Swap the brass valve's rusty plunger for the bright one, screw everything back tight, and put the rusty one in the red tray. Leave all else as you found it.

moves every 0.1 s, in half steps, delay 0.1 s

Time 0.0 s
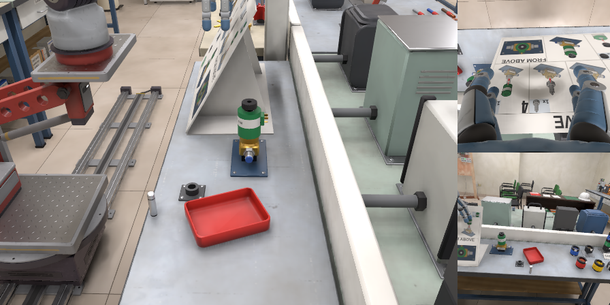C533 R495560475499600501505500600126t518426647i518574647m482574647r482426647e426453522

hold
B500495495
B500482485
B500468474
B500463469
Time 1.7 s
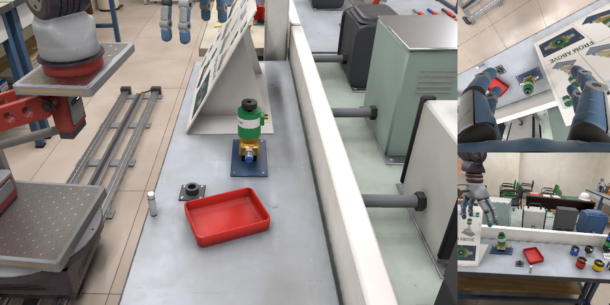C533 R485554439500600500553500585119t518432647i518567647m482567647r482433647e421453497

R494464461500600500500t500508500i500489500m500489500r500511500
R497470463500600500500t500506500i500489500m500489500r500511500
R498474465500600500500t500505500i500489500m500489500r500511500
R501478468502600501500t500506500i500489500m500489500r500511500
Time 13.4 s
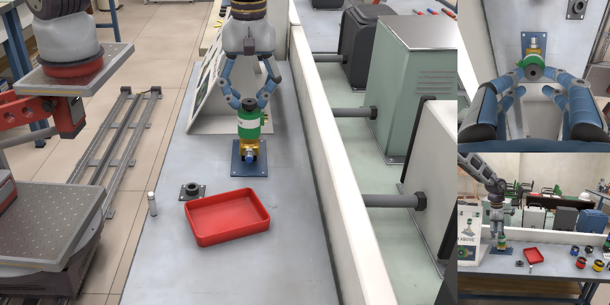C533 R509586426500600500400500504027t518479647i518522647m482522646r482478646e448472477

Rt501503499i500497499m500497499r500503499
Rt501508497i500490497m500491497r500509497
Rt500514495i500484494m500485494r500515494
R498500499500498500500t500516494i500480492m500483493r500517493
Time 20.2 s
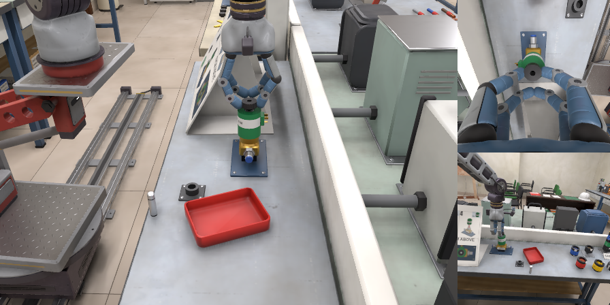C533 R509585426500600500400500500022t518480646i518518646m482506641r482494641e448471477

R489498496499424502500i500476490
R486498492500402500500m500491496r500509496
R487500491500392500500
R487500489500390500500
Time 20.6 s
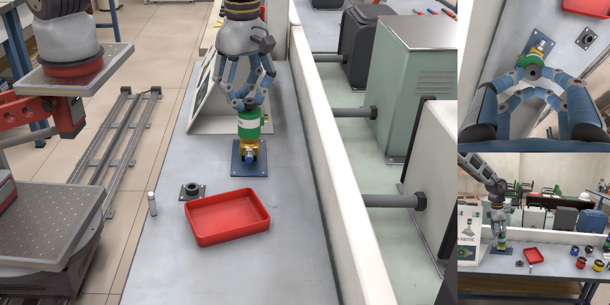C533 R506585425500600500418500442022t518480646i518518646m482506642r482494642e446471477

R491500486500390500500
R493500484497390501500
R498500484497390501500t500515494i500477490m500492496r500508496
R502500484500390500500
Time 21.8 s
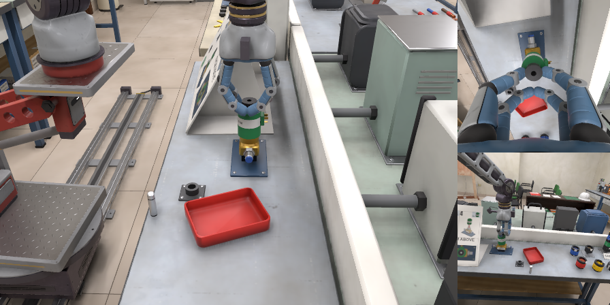C533 R509585417500600500600500496022t518481646i518519647m482506642r482494642e448475472

R514500508500390500500
R513500509500390500500
R510500513499390502500
R509500516499390502500
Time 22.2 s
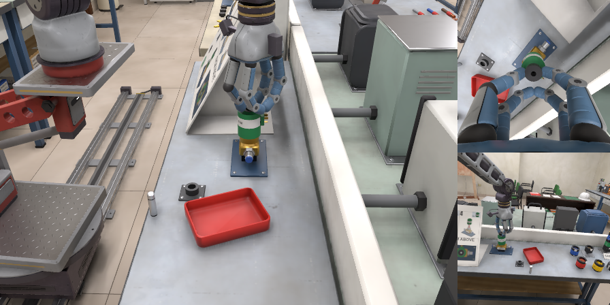C533 R512585418500600500570500572022t518481646i518519647m482506642r482494642e450476472

R506500517500390500500
R502500518500394500500
R499500515500414500500
R498500510499438502500t500509497i500485495m500497499r500503499
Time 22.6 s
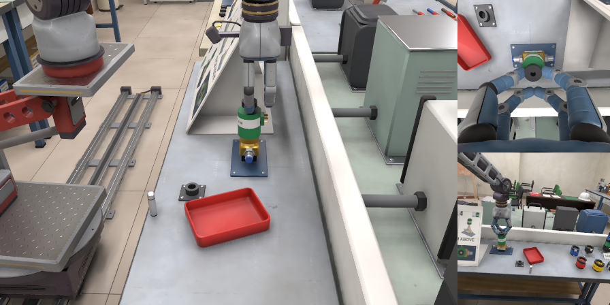C533 R514585421500600500498500600022t518480646i518518647m482506642r482494642e451475474

R498500506499468502500t500503499i500495499m500499500r500501500
R499500502500498500500t500499500i500501500m500501500r500499500
R500500496501526498500
R499500491500550500500i500501500m500501500r500499500
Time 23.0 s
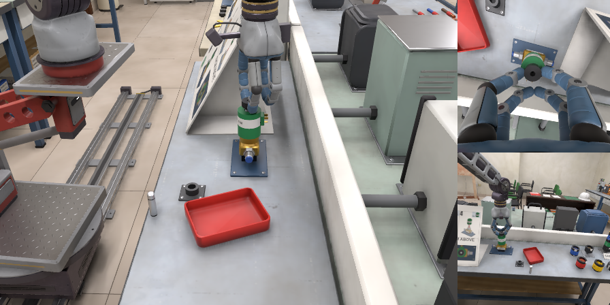C533 R513585422500600500482500598025t518478647i518520647m482507643r482493643e451475475

R498500489500576500500t500500499i500501500m500501500r500499500
R497500486500598500500t500497500i500503500m500503500r500497500
R494500483501608498500t500494500i500505500m500510502r500490502
R493500484501610498500m500514503r500486503
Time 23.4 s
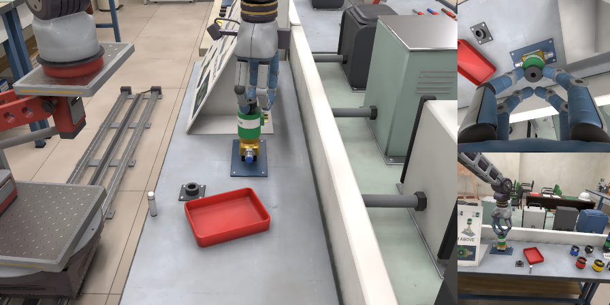C533 R513585419500600500542500591029t518477646i518522647m482509643r482491643e451475473

R490500487500610500500t500497500m500513503r500487503
R487500491500610500500t501501500m500509502r500491502
R483500494501610498500m500505501r500495501
R482498497501610498500m500503501r500497501
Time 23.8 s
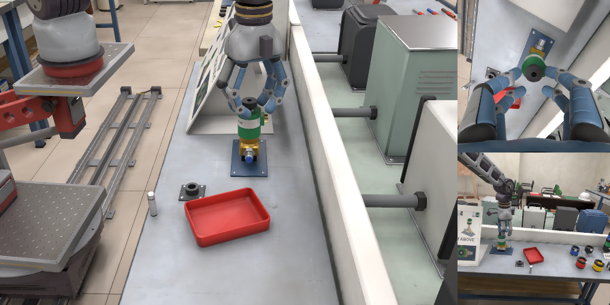C533 R510585417500600500595500530036t518474647i518525647m482523646r482477646e450476472

R482500502502610501500
R483500504502610501500
R486500508500610500500m500501500r500499500
R487500510500610500500
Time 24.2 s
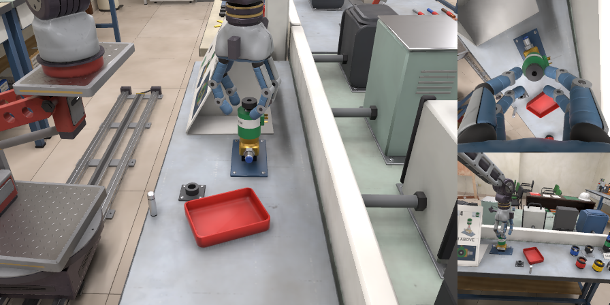C533 R506585417500600500586500449035t519475647i518525647m482525647r482475647e447474472

R489500513501608498500
R492500516501608498500
R495500518500610500500
R500500517500610500500
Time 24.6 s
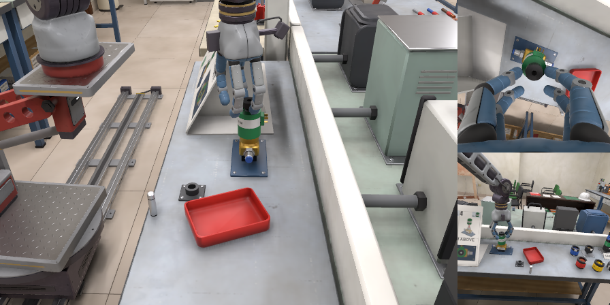C533 R504585420500600500521500402035t519475647i518525647m482525646r482475646e445472474

R502500516501610498500
R505500515501610498500
R509500514502610501500
R512500513502610501500
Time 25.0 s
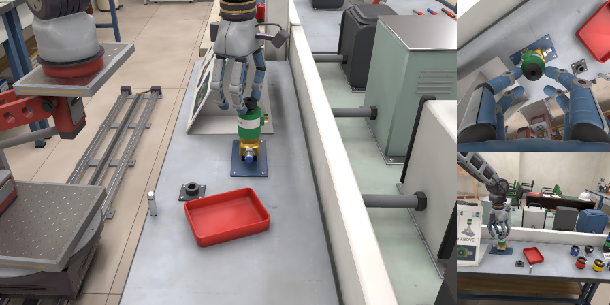C533 R505585424500600500442500419035t519475647i518525647m482525646r482475646e445470476

R513500509500610500500
R514498508500606500500t500502500i500497500m500499500r500501500
R513500505501586498500t500505500i500494500m500495500r500505500
R510500502501562498500
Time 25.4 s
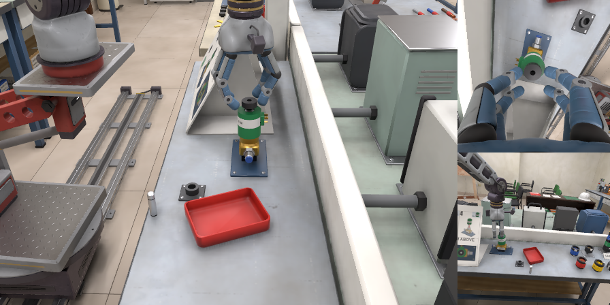C533 R508585426500600500401500485033t519475647i518524647m482525646r482475646e447471477

R504500500500534500500t500505500i500494499m500495500r500505500
Rt499500500m500495500r500505500
R500500500t500503499i500495498m500496499r500504499
Rt500510497i500487496m500488496r500512496
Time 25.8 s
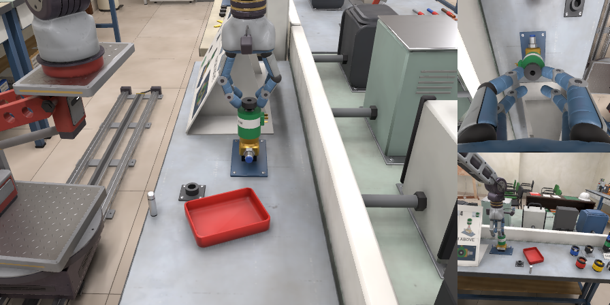C533 R509585426500600500400500506025t518478647i518519647m482519646r482481646e448471477

Rt500516494i500479491m500482492r500518492
R500500500500496500500t500517494i500477491m500482492r500518492
R498500499500490500500t500518493i500476490m500487494r500513494
R496500500500474500500m500491497r500509497
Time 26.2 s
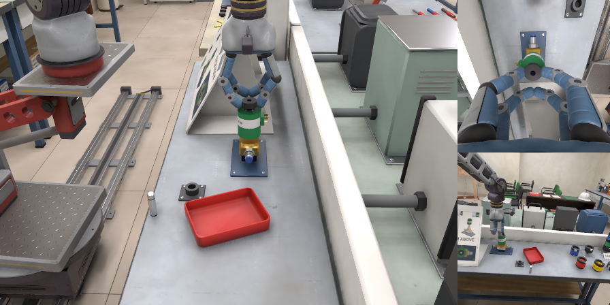C533 R509585426500600500400500504022t518480646i518518646m482506641r482494641e448471477

R492500499500452500500
R489500496500424500500
R485500494499402502500
R485498490497392501500t500516494i500477491m500493496r500507496
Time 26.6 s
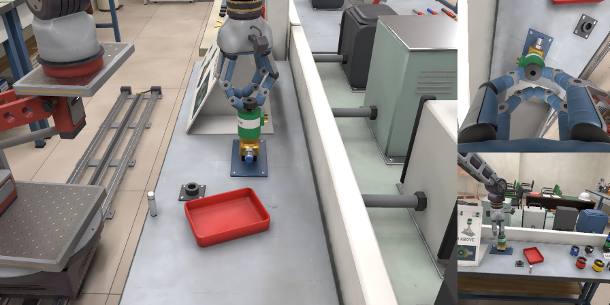C533 R507585426500600500408500460021t519481646i518518646m482506642r482494642e447471477

R487500489500390500500t500515495i500478492m500494497r500506497
R491500486500390500500t500514495i500479492m500495498r500505498
R493500484500390500500i500480492m500496498r500504498
R498500484499390502500t500512496i500481493m500497499r500503499
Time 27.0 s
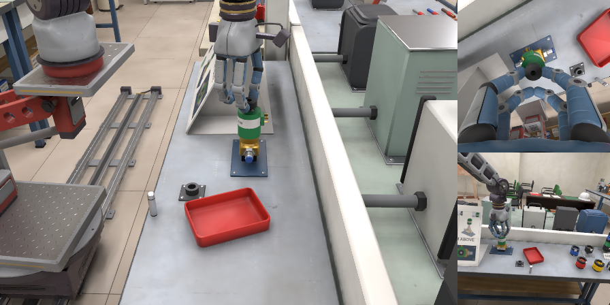C533 R504585423500600500467500405022t519481646i518518647m482506642r482494642e445471476

R500500483499390502500t500511496i500483494m500498499r500502499
R504500484500390500500t500510496m500499499r500501499
R508500486500390500500t500510497i500484495m500500499r500500499
R511500489500390500500t500509497i500485495m500501500r500499500
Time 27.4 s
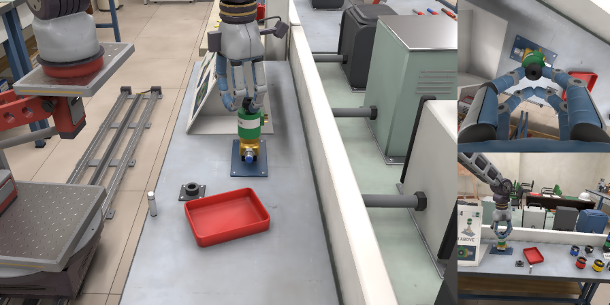C533 R505585419500600500548500412022t519481646i518519647m482507642r482493642e446472474

R513500490499390502500t500510497i500483494m500498500r500502500
R514502492499390502500t500510496i500482493r500503499
R516502498500390500500r500502499
R516500502500390500500t500509497i500484494m500499500r500501500
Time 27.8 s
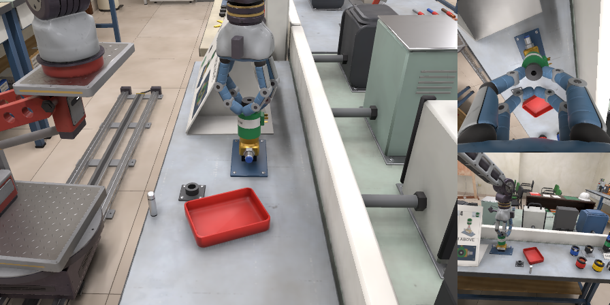C533 R508585417500600500597500476022t519481646i518519647m482507643r482493642e448474472

R516500504499388502500t500507498i500485495m500501500r500499501
R514502508499388502500i500486495r500499501
R513502511500390500500m500502501r500498501
R512502513500390500500t500506498i500488496m500503501r500498501
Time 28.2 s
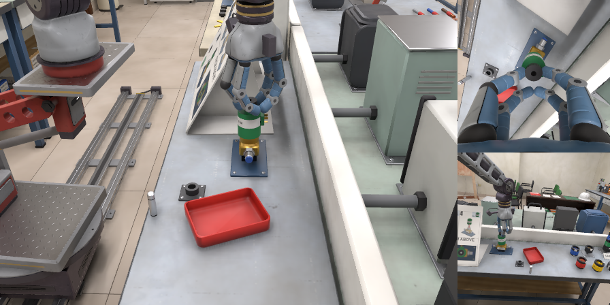C533 R511585417500600500583500556022t519481647i518519647m482508643r482492643e450476472

R509502516499390502500r500497501
R504502519499390502500t500506498i500489496
R502500518500394500500i500488496r500499500
R499500515500414500500t500510497i499485495m500497499r500503499
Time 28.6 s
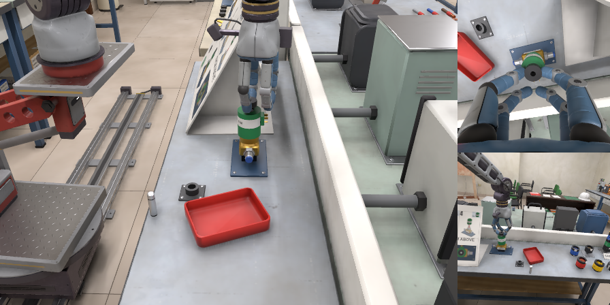C533 R513585421500600500515500599023t518480647i518519647m482510644r482490644e451476473

R498502510498438499500t500512496i499482493m500494497r500507497
R498498506500466500500i499481493m500493497
R497496501i499482493m500496498
R498494499t500511496i499484494m500499500r500501499
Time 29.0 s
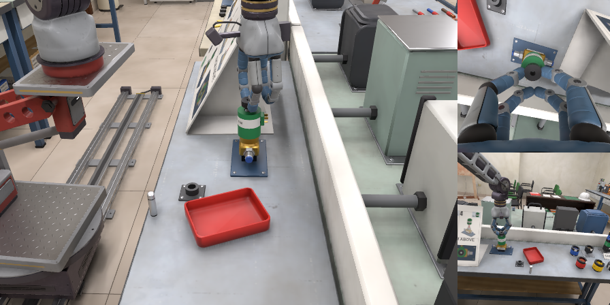C533 R513584422500600500476500597022t518480647i518518647m482507642r482494643e450474475

R500492500t500510496i499485495r500500499
Ri499486495m500501500r500499500
Ri499486495
Rt500511496i499484494m500498499r500502499
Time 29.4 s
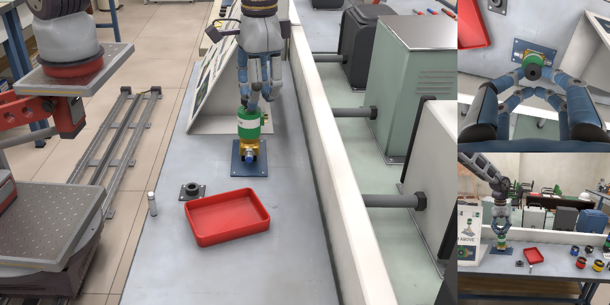C533 R513583422500600500476500597022t518480647i518518647m482507642r482492642e450474475

Rt500514495i499480492m500494498r500506498
R498498499500502500500t500515494i499478491m500492497r500508497
R495486502500522500500i499478491r500507497
R486476503500546500500t501514495i499479492m500495498r500505498
R464480505500572500500t501513495i499481492m500496498r500504498
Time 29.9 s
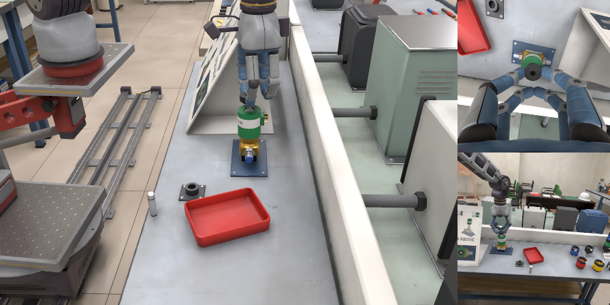C533 R512581423500600500488500599022t518480646i518518647m482506642r482494642e449473475

R441496509500592500500t500512496i499482493m500497499r500503499
R422514513500600500500i499483493m500498499r500502499
R413534516500600500500i499483493
R415554514500594500500t500512496i499483494m500498499r500502499
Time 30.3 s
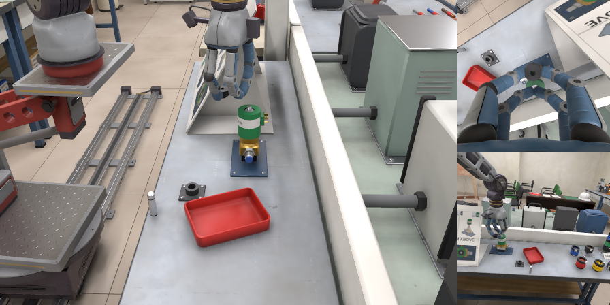C533 R499582425500600500554500584022t518480647i518518647m482506642r482493642e442467478

R426570514502588501500t500511496i499484494m500499499r500501499
R443586510502580501500i498484494
R461592506500572500500i498484494
R478586502500556500500t500513496i498483494m500497499r500503499
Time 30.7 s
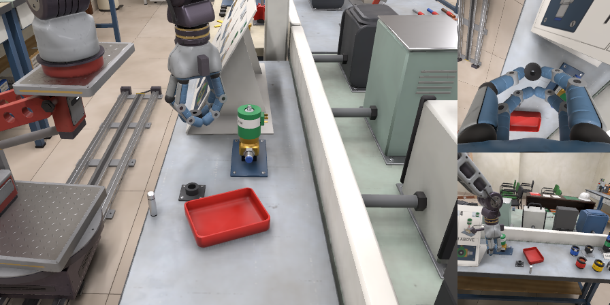C533 R484599428500600500594500535022t518480647i518518647m482507642r482493642e438467476

R490570503500538500500t500514495i498480492m500495498r500505498
R497548501500520500500i498480492m500494498r500506498
R500528500t500511496i499484494m500496498r500504498
R500512500t500504499i500495499m500499500r500501500
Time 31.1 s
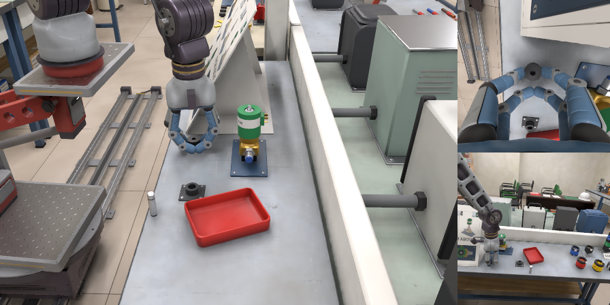C533 R482612428500600500599500511022t518480647i518518647m482506642r482494642e443473469

R500504500t500499500i500501500m500501500r500499500
Rm500501500r500499500
Rt500499500i500501500m500501500r500499500
Rt500499500i500501500m500502500r500498500
Rt500497500i500503500m500503500r500497500
Rt500492500i500508500m500511502r500489502
Rt500491500i500509500m500514503r500486503
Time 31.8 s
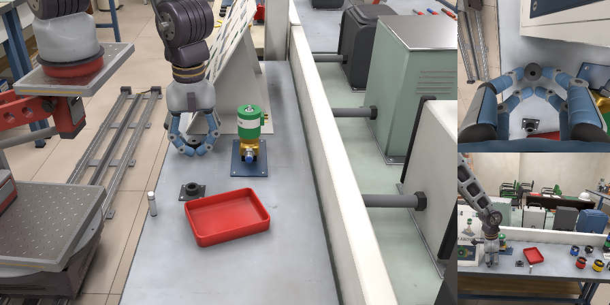C533 R482613428500600500599500511026t518478647i518520646m482509642r482491642e444474469

Rt500491500i500509500m500514503r500486503
Ri500507500
Rm500506501r500494501
Rt500503500i500500501r500497501
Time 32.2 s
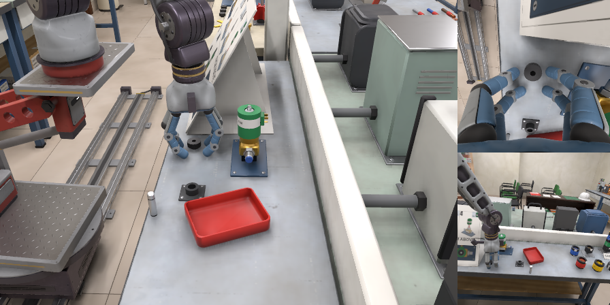C533 R482613428500600500599500511043t518469646i518528646m482523645r482477645e444474469

Rt500504499i500495499m500496499r500504499
Rt500510498i500485497m500487497r500514497
Rt500515496i500477493m500478493r500522493
Rt500515496i500478493m500481493r500519493
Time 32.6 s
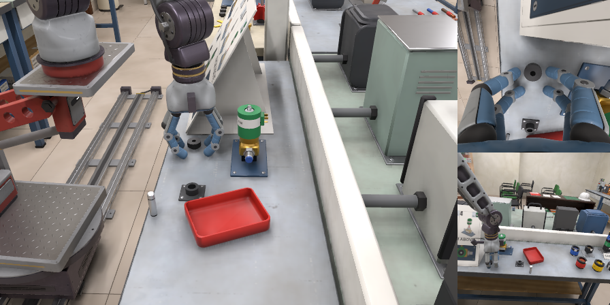C533 R482613428500600500599500511036t518473646i518525645m482521645r482479645e444474469

Rt500496502i500509503m500512503r500488503
Rt500494502i500512504m500519506
Rt500494503i500514504
Ri500508502
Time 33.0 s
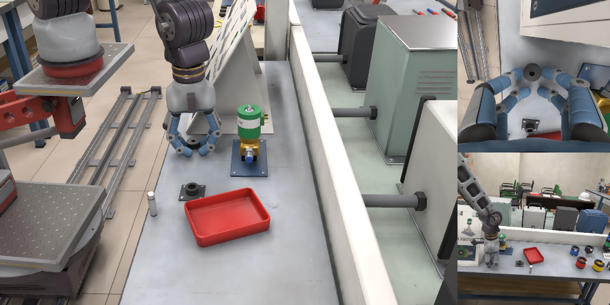C533 R482613428500600500599500511030t518476646i518522646m482518645r482482645e444474469

R500498500t500497501i500506501r500496501
R500482500t500493500i500508500m500505500r500495500
R500460500500504500500t500494499m500506500r500494500
R504436500498522499500t500497499i500503499
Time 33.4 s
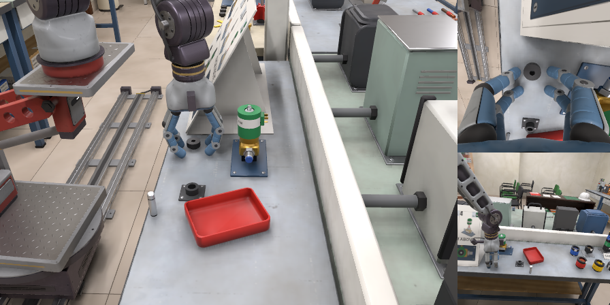C533 R482611428500600500599500511044t518471648i518530647m482527646r482473647e443473470

R510420497500544500500i500500499
R521410495500562500500i500498500
R535412492501574498500i500499500
R552422488501582498500
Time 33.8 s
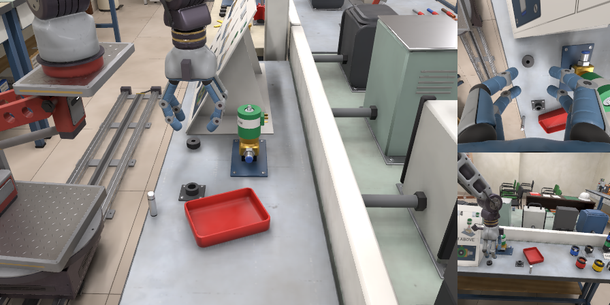C533 R484595427500600500598500481050t518467647i518533646m482532646r482468646e437466477

R567436483502592501500
R574458481502596501500
R574478481501598498500
R562500483501600498500
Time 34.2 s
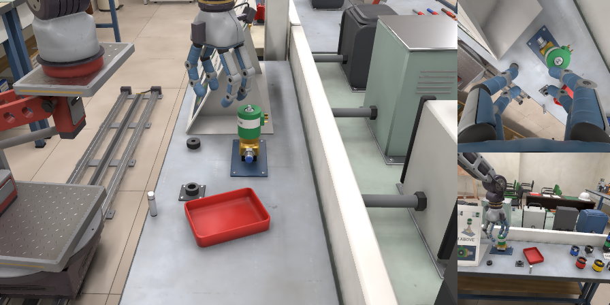C533 R498581424499600500565500424049t518467647i518532647m482532646r482468646e440466478

R549518489501596498500
R528534494500574500500
R511544498500546500500
R504544500499522497500
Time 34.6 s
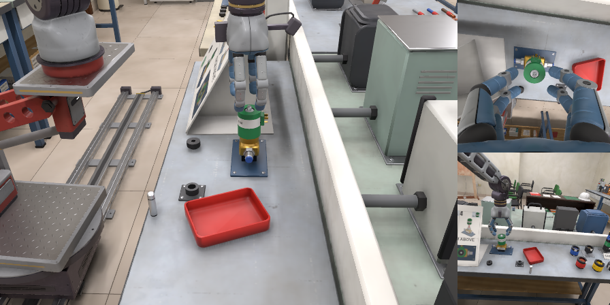C533 R508584421499600500504500400049t518467647i518532647m482532646r482468646e447473475

R503536499
R500522500500500500500
R498512499t500502500i500498500m500498500r500502500
R500504500500500500500t500505500i500495500m500495500r500505500
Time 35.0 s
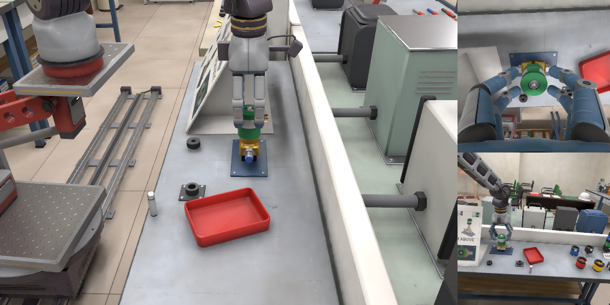C533 R509592421500600500494500400049t518467647i518532647m482532646r482468646e450475473

Rt500505500
Rt500505500i500495500m500495500r500505500
Rt500505500i500495500m500495500r500505500
Rt500505500i500495500m500495500r500505500
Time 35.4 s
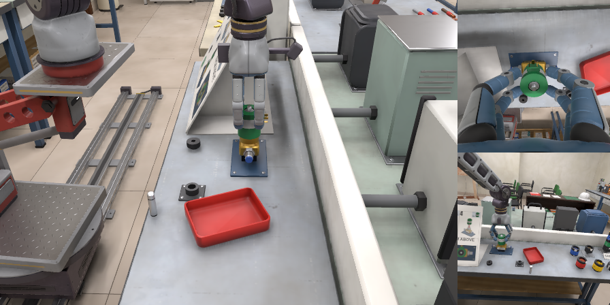C533 R509592421500600500494500400040t518472647i518528647m482527646r482473646e450476472

Rt500505500i500495500m500495500r500505500
Rt500505500i500495500m500495500r500505500
Rt500505500i500495500m500495500r500505500
Rt500501500i500499500m500495500r500505500
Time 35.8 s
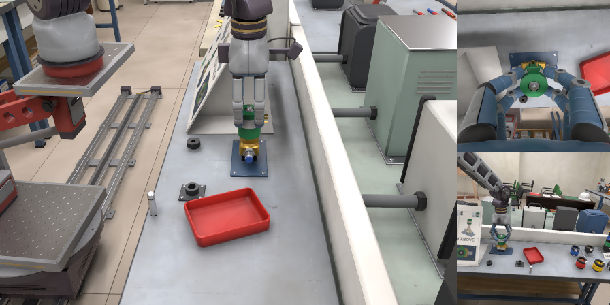C533 R509592421500600500494500400029t518478647i518523647m482522646r482478646e450476472

Rt500503499i500496499m500497499r500503499
Rt500507498i500490497m500491497r500509497
Rt500510497i500487496m500488496r500511496
hold
Ri500488496
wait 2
R500480500
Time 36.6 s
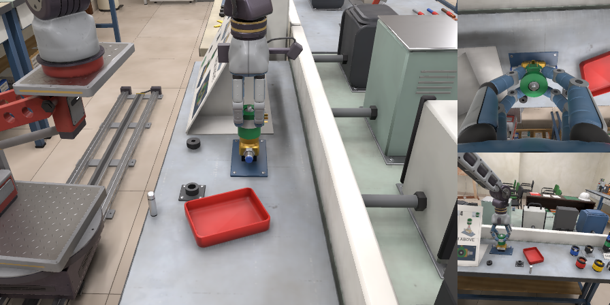C533 R509592421500600500494500400024t519480647i518520647m482519646r482481646e450476472

R500460500
R498442499
R500434500t500509497i500488496m500489496r500511496
R500436500t500510496i500486495m500487495r500513495
